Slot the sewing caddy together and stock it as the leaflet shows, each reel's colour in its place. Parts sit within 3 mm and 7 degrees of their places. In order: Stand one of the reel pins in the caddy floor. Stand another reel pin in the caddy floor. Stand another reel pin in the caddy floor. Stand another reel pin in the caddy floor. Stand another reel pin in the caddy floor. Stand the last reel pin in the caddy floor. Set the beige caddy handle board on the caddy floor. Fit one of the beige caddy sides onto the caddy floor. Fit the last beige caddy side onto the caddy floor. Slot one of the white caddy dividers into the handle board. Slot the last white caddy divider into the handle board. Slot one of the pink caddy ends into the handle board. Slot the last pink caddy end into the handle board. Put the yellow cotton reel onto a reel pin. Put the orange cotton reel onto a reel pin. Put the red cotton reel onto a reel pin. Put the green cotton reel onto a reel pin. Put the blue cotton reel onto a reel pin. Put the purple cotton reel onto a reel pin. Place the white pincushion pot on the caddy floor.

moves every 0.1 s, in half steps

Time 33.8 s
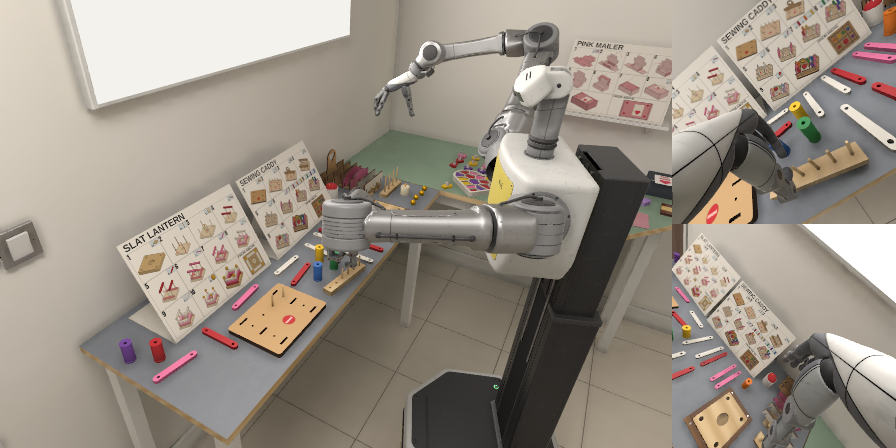C532 R556628646500600500401500516104t509490633i525612635m507613635r489613631e664565623 L510713533499600500586501449006t517466622i518433623m507453580r489457571e509622445

hold
L501516498499500498500
L501532498
L501536498
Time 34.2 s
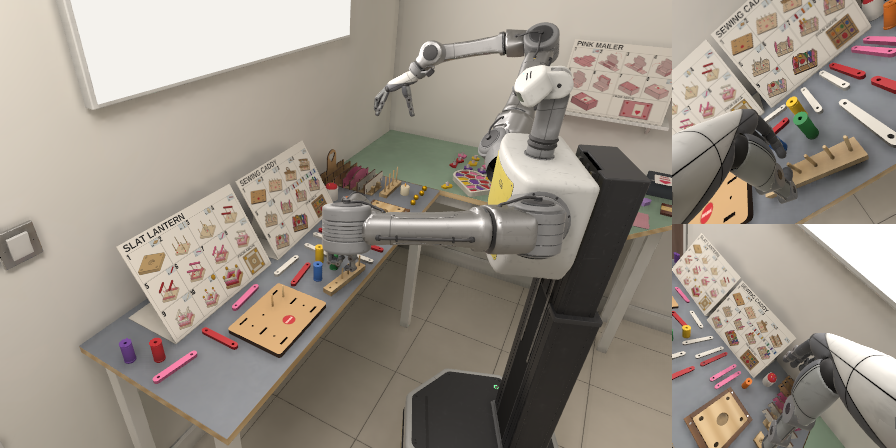C532 R556628646500600500401500516104t509490633i525612635m507613635r489613631e664565623 L509717533500600499586499449006t517466622i518433623m507453580r489457571e509625446

L502530499
L502516499
hold
hold
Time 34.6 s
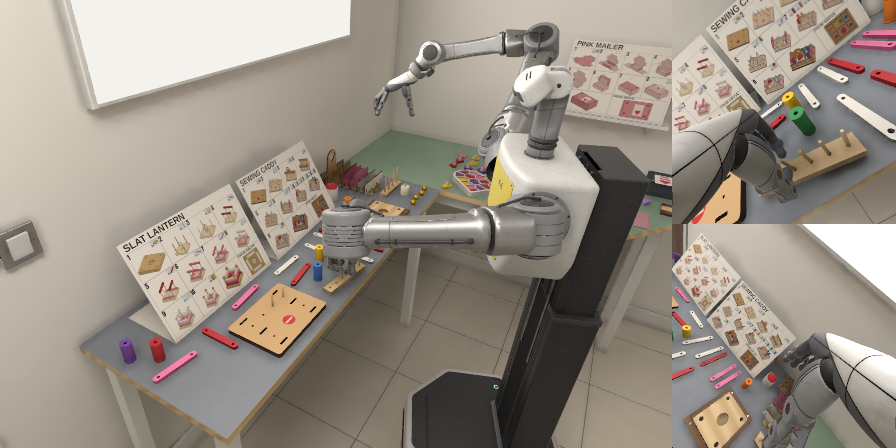C532 R556628646500600500401500516104t509490633i525612635m507613635r489613631e664565623 L510721533501600500586499449006t517466622i518433623m507453580r489457571e509628447

hold
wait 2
Lt500499500i500501500
Lt500496500i500504500
hold
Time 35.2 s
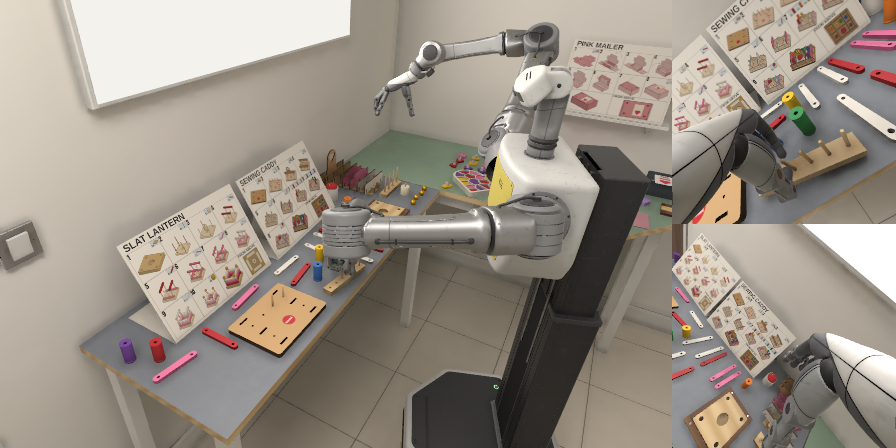C532 R556628646500600500401500516104t509490633i525612635m507613635r489613631e664565623 L509721533500600500586499449005t517464622i518434623m507453580r489457571e509628447

Lt501496500i501504500
Lt501496500i501504500
Lt501496500i501504500
Lt501496500i500504500
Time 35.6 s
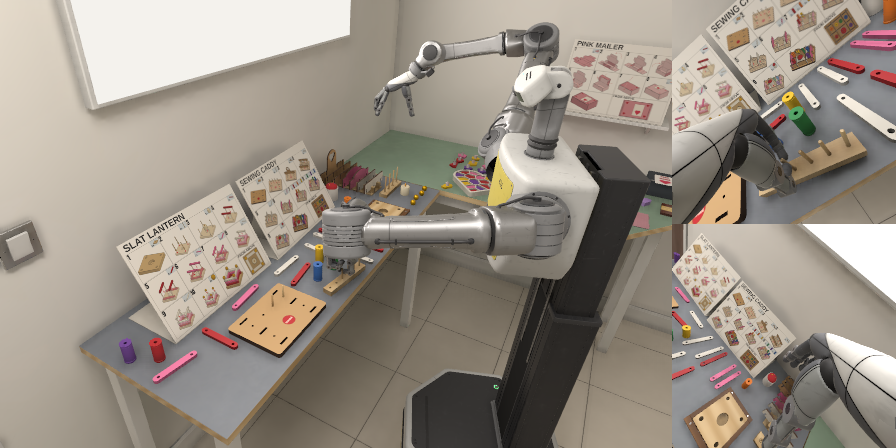C532 R556628646500600500401500516104t509490633i525612635m507613635r489613631e664565623 L509721533500600500586499449000t518459622i520439624m507453580r489457571e509628447

Lt500499500i499500500
Lt500497499i500503498m500500499r500500499
Lt500494497i501506496m500500497r500500497
L501496498t500493497i501508496m500500496
